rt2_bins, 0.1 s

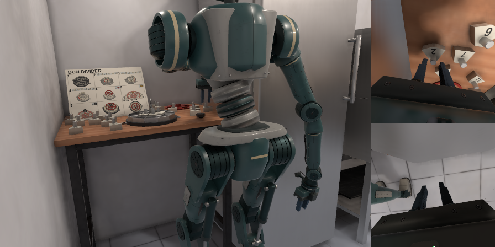R 77 -428 442, 24 2 -97, 7 -100 0, 30. L 529 -144 943, 20 -2 -98, 10 100 0, 30. Base. Camera -743 468 1131, 91 -35 -22, -36 -93 -4

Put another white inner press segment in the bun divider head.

0 128 128 128 128 128 128 185 128 128 124 128 128 128 186 128 128 128
